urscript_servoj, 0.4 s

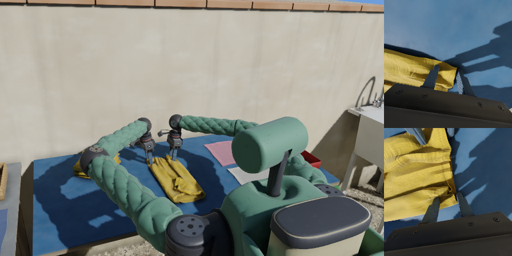R joints 92 18 -98 63 104 -82 -46, 968 -28 816, -9 14 -99, 100 0 -9, 42. L joints 92 24 -99 65 105 -82 -50, 974 102 816, -9 -14 -99, 100 0 -9, 41. Torso joints 520. Base. Camera -539 533 1736, 83 -37 -41, -39 -92 5
servoj([1.6037, 0.3227, -1.7118, 1.1077, 1.8126, -1.4296, -0.8097]) # right
rq_move(159) # right
servoj([1.6116, 0.4135, -1.7268, 1.1307, 1.8250, -1.4302, -0.8734]) # left
rq_move(159) # left
set_torso([0.520])
set_base([0.000, 0.000, 0.0000])

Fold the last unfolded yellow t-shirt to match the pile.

servoj([1.5957, 0.3318, -1.7042, 1.1255, 1.8272, -1.4475, -0.8000]) # right
rq_move(205) # right
servoj([1.6060, 0.4251, -1.7220, 1.1543, 1.8360, -1.4452, -0.8601]) # left
rq_move(183) # left
